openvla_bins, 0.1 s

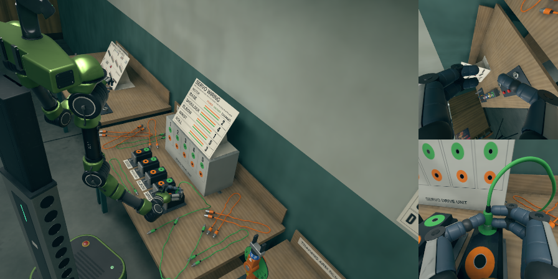R -162 272 1735, 72 -26 64, 69 41 -60, 7, tips 0 -13 127, 12 12 130, -12 11 129. L -652 -340 2073, 23 -6 97, -30 94 13, 30, tips 0 24 130, 12 -22 130, -12 -22 130. Base. Camera 1359, 11 -80 -59

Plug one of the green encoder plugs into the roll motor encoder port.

128 129 128 128 128 128 0 128 122 133 128 134 132 128 133 131 128 128 128 128 128 128 60 128 128 128 128 128 128 128 128 128 128 128 128
